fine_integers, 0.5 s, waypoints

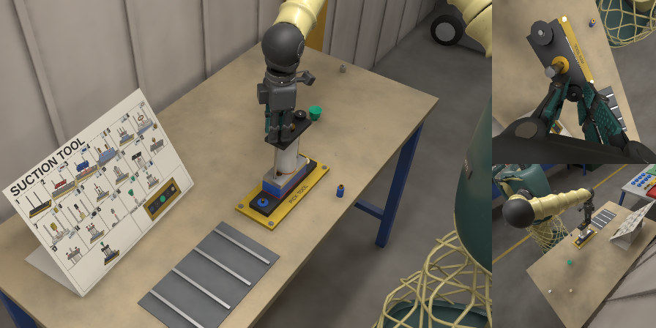R 601 -113 242, 0 -1 -100, -33 94 -1, 25. Base. Camera 521 848 1058, 11 -71 -69, -99 -16 1
60116,-11271,24235,5285,-30945,102,2542,0,0,0

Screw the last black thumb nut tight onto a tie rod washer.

60006,-11175,24300,-8656,-30189,75,2328,-3,5,4
